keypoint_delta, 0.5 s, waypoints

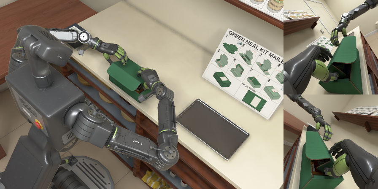R 50 1120 1048, -25 81 53, -35 -59 73, 48, tips 13 14 124, 21 77 126, 4 76 125, -12 71 122, -27 73 109. L -69 1119 1161, 54 82 -22, -76 58 30, 51, tips 16 -14 125, 21 -80 125, 4 -80 125, -12 -80 122, -27 -82 109. Base. Camera 2084, 3 76 65, 100 -5 0

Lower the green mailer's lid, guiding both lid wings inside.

R511447492510503490523516493t501502500i501497500m500500500r500500500l500500500 L504449513473506510475527508t499498499i500500500m500500500r500500500l500500500 B500500500
